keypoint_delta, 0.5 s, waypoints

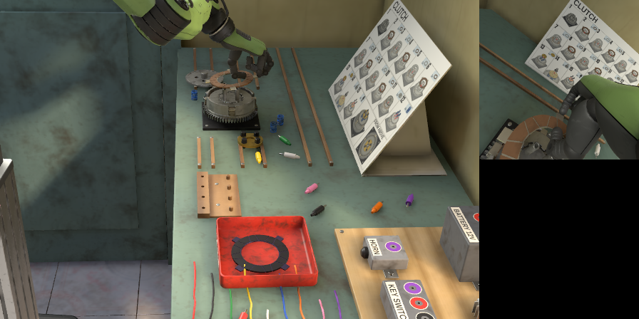R 52 710 1518, 11 99 -3, 99 -11 5, 14, tips 18 27 107, 18 65 108, 6 45 63, -10 43 56. Base. Camera 814, 2 53 85, 100 -3 0

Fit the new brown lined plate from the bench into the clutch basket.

R501507498510498500483501498t500506497i501492496m500500500r500500500 B500500500
